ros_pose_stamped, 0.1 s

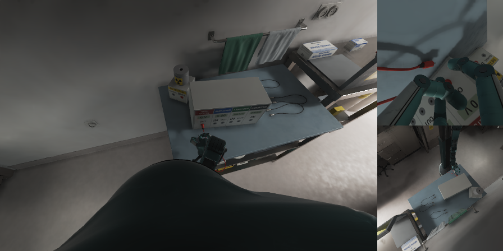R 408 -143 47, 76 11 -64, 64 9 77, 34, tips 0 29 103, 20 12 153, -20 12 152. Base. Camera 96 -15 750, 50 -11 -86, -22 -98 0
pose: {position: {x: 0.4080, y: -0.1427, z: 0.0467}, orientation: {x: 0.596, y: 0.683, z: 0.319, w: 0.277}}
gripper: {position: 0.0338}
thumb: {thumb_x: 0.0000, thumb_y: 0.0285, thumb_z: 0.1030}
index: {index_x: 0.0203, index_y: 0.0117, index_z: 0.1525}
middle: {middle_x: -0.0204, middle_y: 0.0118, middle_z: 0.1525}
base: {forward: 0.0000, left: 0.0000, turn_left: 0.000}

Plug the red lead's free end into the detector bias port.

pose: {position: {x: 0.4126, y: -0.1500, z: 0.0387}, orientation: {x: 0.599, y: 0.680, z: 0.317, w: 0.278}}
gripper: {position: 0.0342}
thumb: {thumb_x: 0.0000, thumb_y: 0.0282, thumb_z: 0.1033}
index: {index_x: 0.0207, index_y: 0.0119, index_z: 0.1527}
middle: {middle_x: -0.0205, middle_y: 0.0118, middle_z: 0.1524}
